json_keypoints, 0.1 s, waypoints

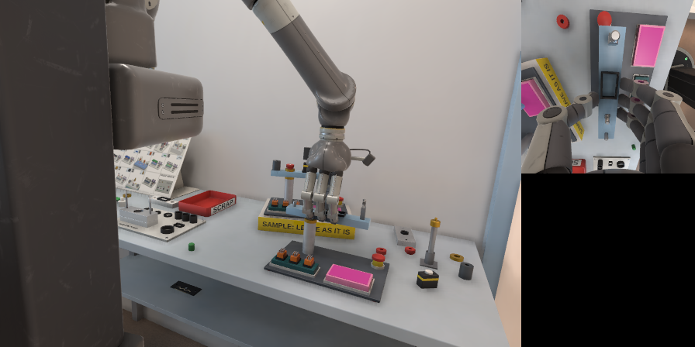R 486 -274 131, -1 1 -100, -98 22 2, 29, tips 0 -26 174, 30 25 177, 0 26 177, -30 26 177. Base. Camera -300 -293 385, 95 23 -21, 24 -97 4
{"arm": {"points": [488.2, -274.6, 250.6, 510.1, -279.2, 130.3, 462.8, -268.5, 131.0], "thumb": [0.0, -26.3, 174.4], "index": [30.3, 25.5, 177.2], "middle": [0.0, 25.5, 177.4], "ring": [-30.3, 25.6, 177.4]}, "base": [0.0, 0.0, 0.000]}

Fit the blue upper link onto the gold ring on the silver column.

{"arm": {"points": [489.2, -273.0, 242.3, 503.1, -277.3, 121.9, 469.8, -269.7, 122.6], "thumb": [0.0, -10.3, 169.1], "index": [30.3, 17.2, 174.5], "middle": [0.0, 17.0, 174.5], "ring": [-30.3, 16.7, 174.7]}, "base": [-0.2, 0.0, 0.000]}
